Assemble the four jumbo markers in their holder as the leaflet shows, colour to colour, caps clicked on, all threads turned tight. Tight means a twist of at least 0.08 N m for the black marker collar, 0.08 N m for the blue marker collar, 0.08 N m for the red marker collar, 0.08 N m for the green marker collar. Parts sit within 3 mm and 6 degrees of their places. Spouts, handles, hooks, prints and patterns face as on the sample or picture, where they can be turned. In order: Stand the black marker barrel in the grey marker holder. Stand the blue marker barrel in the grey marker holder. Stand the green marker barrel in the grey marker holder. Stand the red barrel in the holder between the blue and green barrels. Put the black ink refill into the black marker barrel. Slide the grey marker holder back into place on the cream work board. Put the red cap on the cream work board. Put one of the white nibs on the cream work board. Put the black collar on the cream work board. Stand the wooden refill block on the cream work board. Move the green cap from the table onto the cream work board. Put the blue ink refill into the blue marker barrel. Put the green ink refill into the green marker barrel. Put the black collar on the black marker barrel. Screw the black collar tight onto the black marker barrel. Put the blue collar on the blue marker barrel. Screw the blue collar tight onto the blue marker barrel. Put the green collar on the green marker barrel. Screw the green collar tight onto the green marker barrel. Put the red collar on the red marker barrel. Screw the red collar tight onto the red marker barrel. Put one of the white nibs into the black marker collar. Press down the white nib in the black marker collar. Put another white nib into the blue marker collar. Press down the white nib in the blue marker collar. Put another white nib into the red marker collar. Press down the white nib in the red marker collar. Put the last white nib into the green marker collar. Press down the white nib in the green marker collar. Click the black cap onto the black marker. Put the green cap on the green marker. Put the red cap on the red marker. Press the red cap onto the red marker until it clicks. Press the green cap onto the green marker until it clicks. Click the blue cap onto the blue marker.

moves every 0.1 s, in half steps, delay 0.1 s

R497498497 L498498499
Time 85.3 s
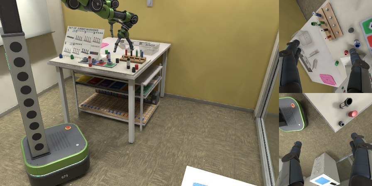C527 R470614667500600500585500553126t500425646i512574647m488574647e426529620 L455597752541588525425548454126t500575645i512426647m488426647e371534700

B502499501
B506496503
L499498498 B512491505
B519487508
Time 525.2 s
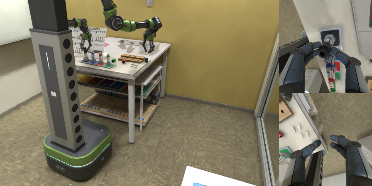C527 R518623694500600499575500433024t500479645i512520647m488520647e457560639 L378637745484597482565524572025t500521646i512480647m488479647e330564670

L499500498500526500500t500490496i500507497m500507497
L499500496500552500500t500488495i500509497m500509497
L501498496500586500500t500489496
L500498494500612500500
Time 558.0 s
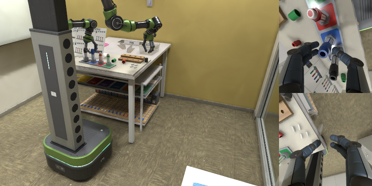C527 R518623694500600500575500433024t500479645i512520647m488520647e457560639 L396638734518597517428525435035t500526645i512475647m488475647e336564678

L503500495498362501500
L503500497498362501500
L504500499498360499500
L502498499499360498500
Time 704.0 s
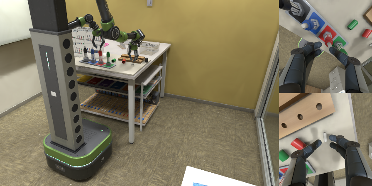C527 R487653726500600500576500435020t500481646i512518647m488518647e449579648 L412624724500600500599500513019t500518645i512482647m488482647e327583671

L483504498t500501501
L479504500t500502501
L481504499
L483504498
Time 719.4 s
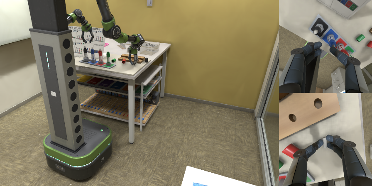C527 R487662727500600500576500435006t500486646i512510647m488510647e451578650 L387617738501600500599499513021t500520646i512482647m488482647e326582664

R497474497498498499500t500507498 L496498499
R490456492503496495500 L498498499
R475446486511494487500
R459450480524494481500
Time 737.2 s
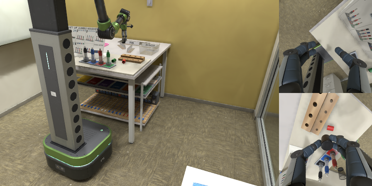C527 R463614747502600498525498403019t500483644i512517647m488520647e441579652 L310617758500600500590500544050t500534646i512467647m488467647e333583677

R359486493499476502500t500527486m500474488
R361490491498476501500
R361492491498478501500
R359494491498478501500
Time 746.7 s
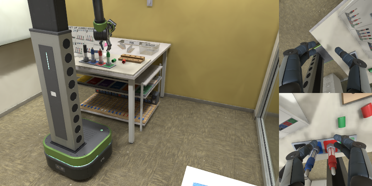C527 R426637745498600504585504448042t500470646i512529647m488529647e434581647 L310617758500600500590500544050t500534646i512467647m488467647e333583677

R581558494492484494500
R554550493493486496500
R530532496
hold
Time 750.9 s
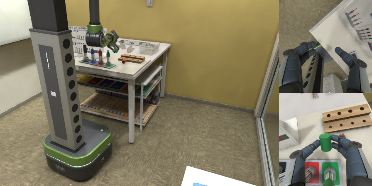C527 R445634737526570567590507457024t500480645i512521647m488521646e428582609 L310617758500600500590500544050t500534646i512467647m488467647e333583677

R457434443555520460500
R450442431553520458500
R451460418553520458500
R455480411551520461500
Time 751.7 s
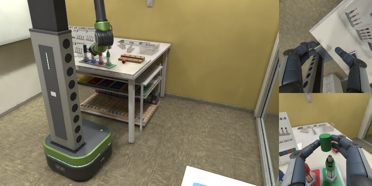C527 R433621716559507580581500441024t500480645i512521647m488521646e447576592 L310617758500600500590500544050t500534646i512467647m488467647e333583677

R501506487 L499500498
hold
R499500498502500499500
hold
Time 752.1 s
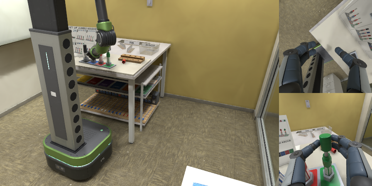C527 R433623713562500579579500438024t500480645i512521647m488521646e449577595 L310617758500600500590500544050t500534646i512467647m488467647e333583677

hold
hold
R500506500
R499514502502500501500
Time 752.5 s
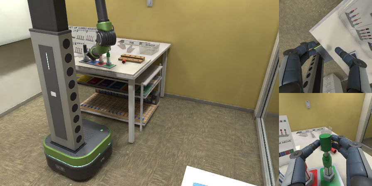C527 R433623713562500579579500438024t500480645i512521647m488521646e449577595 L310617758500600500590500544050t500534646i512467647m488467647e333583677

R498526501
R500534500
R499538498
R500536500
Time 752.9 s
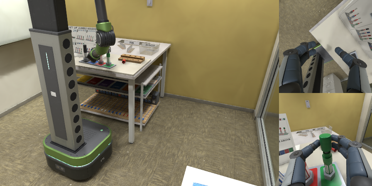C527 R433627713562499579579501438024t500480645i512521647m488521646e448578597 L310617758500600500590500544050t500534646i512467647m488467647e333583677

R499530498
R499520498
R499512498
hold
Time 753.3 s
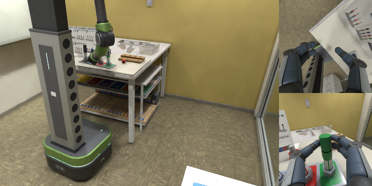C527 R433632713562499579579501438024t500480645i512521647m488521646e446579600 L310617758500600500590500544050t500534646i512467647m488467647e333583677

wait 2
Rt500509497i500491497m500492497
Rt500503499i500497499m500497499
Rt500499500i500501500m500501500
Rt500498500i500502500m500502500
Rt500497500i500503500m500504500
Rt500496500i500504500m500504500
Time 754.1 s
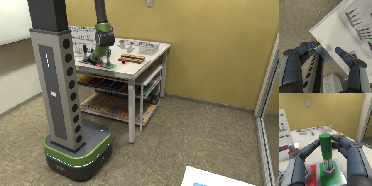C527 R433632713562499579579501438028t500477645i512523647m488523646e446579600 L310617758500600500590500544050t500534646i512467647m488467647e333583677

Rt500493500i500506500m500506500
Rm500504500
hold
hold
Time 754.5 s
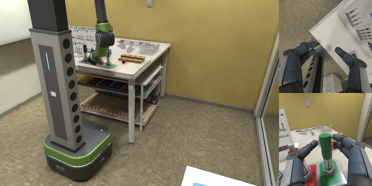C527 R433632713562499579579501438040t500471645i512528647m488528646e446579600 L310617758500600500590500544050t500534646i512467647m488467647e333583677

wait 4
R502496499
R502488499
R501476498
R499460498
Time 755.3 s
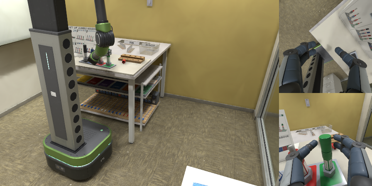C527 R433631713562499579579501438042t500470645i512529647m488529646e446579600 L310617758500600500590500544050t500534646i512467647m488467647e333583677

R499446498
R499442498
R499450498
R499466498
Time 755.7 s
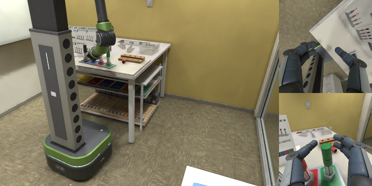C527 R433623713562499579579501438042t500470645i512529647m488529646e448577596 L310617758500600500590500544050t500534646i512467647m488467647e333583677

hold
hold
hold
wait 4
R498500501
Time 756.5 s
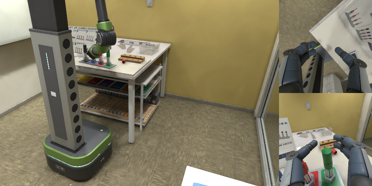C527 R433620713562499579579501438042t500470645i512529647m488529646e449576594 L310617758500600500590500544050t500534646i512467647m488467647e333583677

hold
hold
hold
R506488515492494502500
R515480533483488505500
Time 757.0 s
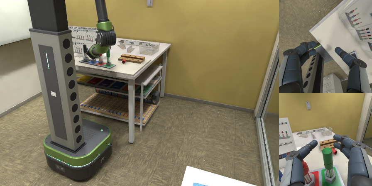C527 R433620714561499579579501439042t500470645i512529647m488529646e449577595 L310617758500600500590500544050t500534646i512467647m488467647e333583677

R539480551464484506500
R562492558448484508500
R572508559439480513500
R570522559437474519500
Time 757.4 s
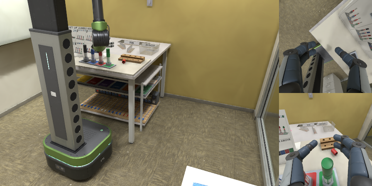C527 R439618722555518582584492446042t500470645i512529647m488529646e441576589 L310617758500600500590500544050t500534646i512467647m488467647e333583677

R560534560437470528500
R556546559436470532500
R556560553432474533500
R556568545430478532500
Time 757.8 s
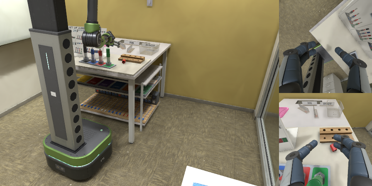C527 R449625732537553576592490463042t500470645i512529647m488529646e426579597 L310617758500600500590500544050t500534646i512467647m488467647e333583677

R556570537427484528500
R554570531424488525500
R552566523423488521500
R550560517424488519500
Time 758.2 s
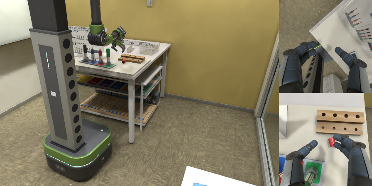C527 R458638738519584551597493476042t500470645i512529647m488529646e431583622 L310617758500600500590500544050t500534646i512467647m488467647e333583677

R544550511426484518500
R536540504432482517500
R527530499444480515500
R517520495458482514500
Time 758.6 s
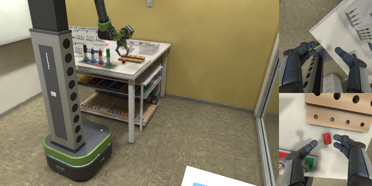C527 R464647740506599515599496487042t500470645i512529647m488529646e442580648 L310617758500600500590500544050t500534646i512467647m488467647e333583677

R509512493474488509500
hold
hold
hold
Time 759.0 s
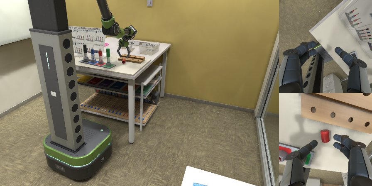C527 R466649739500600500600500494042t500470645i512529647m488529646e448575661 L310617758500600500590500544050t500534646i512467647m488467647e333583677

hold
hold
R500512500
R499528498
R499544496502502499500
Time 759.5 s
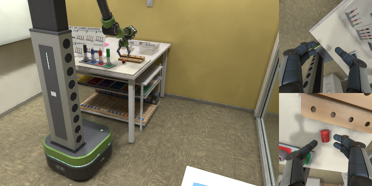C527 R466650739500600500600500494042t500470645i512529647m488529646e448575661 L310617758500600500590500544050t500534646i512467647m488467647e333583677

R499554496
R499550496
R499542498
R499524498
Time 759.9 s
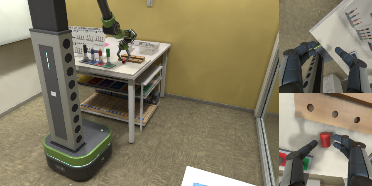C527 R466658738500600500600500493042t500470645i512529647m488529646e449574663 L310617758500600500590500544050t500534646i512467647m488467647e333583677

hold
hold
hold
R501500498t500504500i500495500m500496500
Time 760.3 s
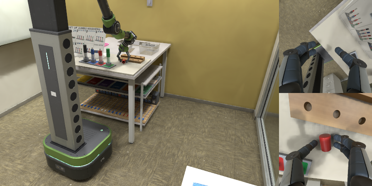C527 R466661739500600500600500493042t500470645i512529647m488529646e450573664 L310617758500600500590500544050t500534646i512467647m488467647e333583677

Rm500495500
Rt500504500i500494500
Rt500504500i500494500m500495500
Rt500504500i500494500m500496500
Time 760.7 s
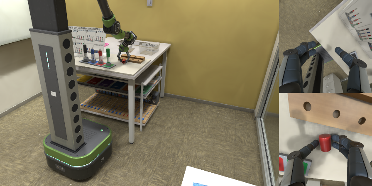C527 R466661739500600500600500493033t500474645i512524647m488524646e450573664 L310617758500600500590500544050t500534646i512467647m488467647e333583677

Rt500504500i500494499m500496500
Rt500504500i500494499m500496500
Rt500499500i500499499m500495500
Rt500502499i500498499m500499499
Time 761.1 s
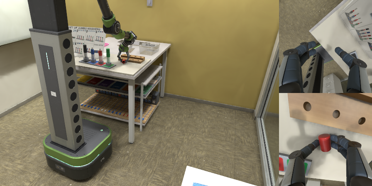C527 R466661739500600500600500493027t500476646i512520647m488521647e450573664 L310617758500600500590500544050t500534646i512467647m488467647e333583677

Rt500508497i500494498m500496498
Rt500514495i500491497m500493497
Rt500514496i500490497m500491498
R499494498t500512497
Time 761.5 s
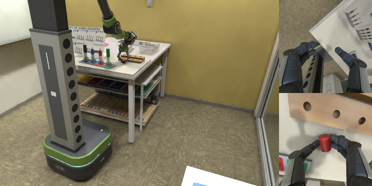C527 R466661739500600500600500493025t500478644i512520646m488520646e450573664 L310617758500600500590500544050t500534646i512467647m488467647e333583677

R498478501t500511497i500489497m500491497
R496456507499500502500m500490497
R489432522495500505500
R483412538494498508500
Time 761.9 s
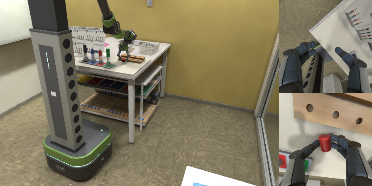C527 R465657739500600500600500493024t500478645i512520647m488520646e449573663 L310617758500600500590500544050t500534646i512467647m488467647e333583677

R473394551494498510500
R462386556499496511500
R444392553508496508500
R429412544522498504500
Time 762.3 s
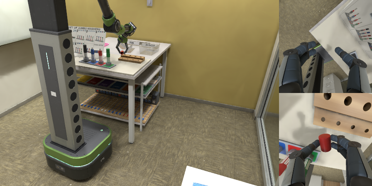C527 R461641748494600498600505494024t500478645i512520647m488520646e450571668 L310617758500600500590500544050t500534646i512467647m488467647e333583677

R421448528535502499500
R423482513543504497500
R429506499548506493500
R436516493550508493500
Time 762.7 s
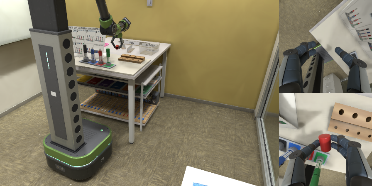C527 R448632753496599516600505495024t500478645i512520647m488520646e444575662 L310617758500600500590500544050t500534646i512467647m488467647e333583677

R442516487549510491500
R448512483549510489500
R450504478549510489500
R456498475548510487500
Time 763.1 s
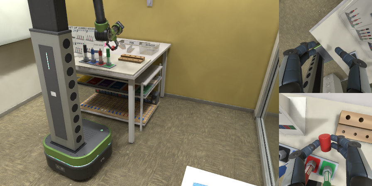C527 R439635753503590542600501490024t500478645i512520647m488520646e436581645 L310617758500600500590500544050t500534646i512467647m488467647e333583677

R459490472548510487500
R462482469548510485500
R464474466550512484500
R465468464550512484500
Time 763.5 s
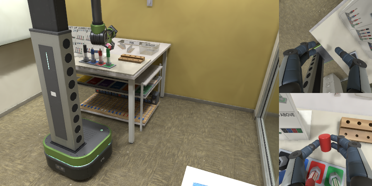C527 R432633749513575564599496484024t500478645i512520647m488520646e432583627 L310617758500600500590500544050t500534646i512467647m488467647e333583677

R467462461548512487500
R468456459548512487500
R467452457548512487500
R465452456548514487500
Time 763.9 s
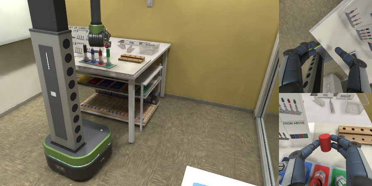C527 R427626744524554581597493476024t500478645i512520647m488520646e432582611 L310617758500600500590500544050t500534646i512467647m488467647e333583677

R462452452549514491500
R460456451550516493500
R458468447548518495500
R456482444546520496500
